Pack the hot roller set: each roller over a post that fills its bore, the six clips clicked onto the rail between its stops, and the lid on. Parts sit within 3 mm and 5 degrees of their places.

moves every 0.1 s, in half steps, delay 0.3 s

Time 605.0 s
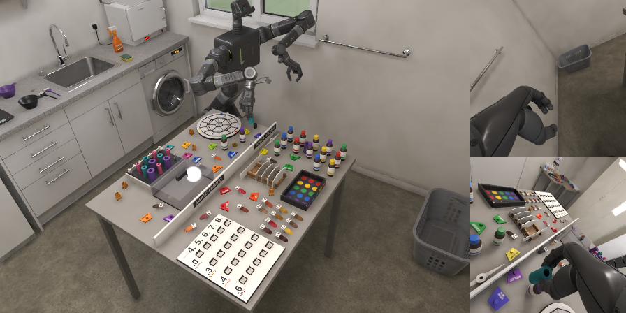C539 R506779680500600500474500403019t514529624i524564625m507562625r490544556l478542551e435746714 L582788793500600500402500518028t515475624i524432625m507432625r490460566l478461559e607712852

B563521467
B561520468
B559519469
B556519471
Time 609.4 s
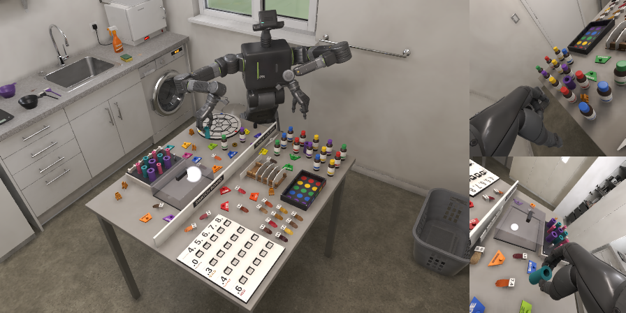C539 R444779653500600500419500441019t515529624i523564625m507562625r490544556l478542551e411746723 L574788693500600500435500576064t515506625i519398625m506456586r490460566l478461559e631712723

hold
hold
hold
R490478498500504500500 L504500486500502500500t500491501i500504501
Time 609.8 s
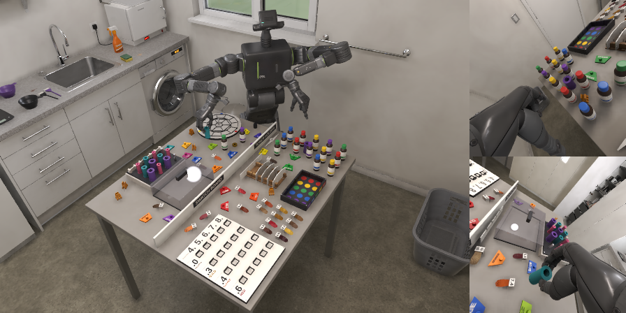C539 R444779653500600500419500441019t515529624i523564625m507562625r490544556l478542551e411746723 L574788693500600500435500576070t515512623i515396624m506457576r490460566l478461559e631712723

R475462492500508500500 L507504471500504500500t500486501i500510501
R449472478500514500500 L511506457500506500500t500485501i500512501
R424496466500522500500 L511508453500508500500t499488500
R409516461500528502500 L511508445500508500500t499487500i499509499
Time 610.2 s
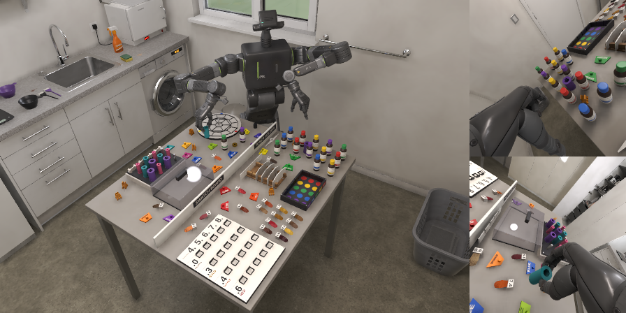C539 R442775652500600500417500444019t515528624i523564625m507562625r490544556l478542551e411745723 L575788690500600500436500577060t516504624i515402626m506456574r490460566l478461559e631713723

R405526459500528502500t503512497i499491497m499497499 L509508441500508500500t500486500i500510500e503510496
R407532459500528502500t503514497i499490497m499496499 L512508437498510502500t500488500i500510500e499512496
R411534462498528502500t503515496i499489497 L514510435498510502500t500497500i500511500e501512496
R417534464498526502500t502515496 L516510436498510500500t500498500i500504500e497514493
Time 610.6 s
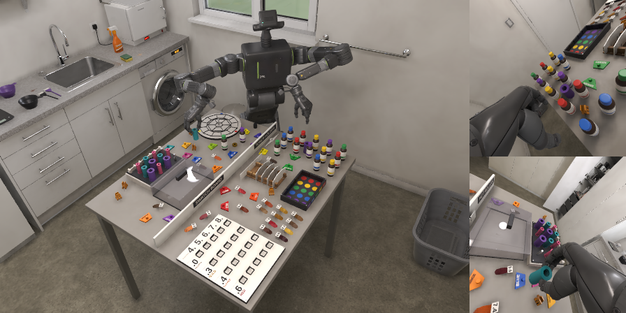C539 R424778644500600501409501459019t515529624i523564625m507562625r490544556l478542551e411746723 L577790679500600500440500580037t515488624i515415626m506456574r490460566l478461559e632715723

R422532465500524502500i498489496m500496498 L514510435498510500500t500499500i500505500e493514491
R438526472500518502500 L512508435498510500500t500497500
R456520481498512502500 L512508435500510502500i500506499
R477510492498508502500 L512508439500508502500i500501500
